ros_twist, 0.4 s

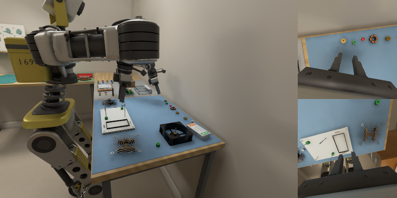R 270 -131 174, -14 0 -99, 1 -100 0, 25. L 592 166 90, 36 -12 -93, -35 -94 -1, 33. Base. Camera 190 -723 399, 32 88 -36, 94 -33 5

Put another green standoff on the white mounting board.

right_twist: {linear: {x: 0.109, y: -0.207, z: 0.005}, angular: {x: 0.01, y: -0.01, z: -0.51}}
right_gripper: {position: 0.025}
left_twist: {linear: {x: 0.115, y: -0.097, z: -0.061}, angular: {x: -0.05, y: -0.05, z: 0.22}}
left_gripper: {position: 0.033}
cmd_vel: {linear: {x: 0.000, y: 0.000}, angular: {z: 0.000}}
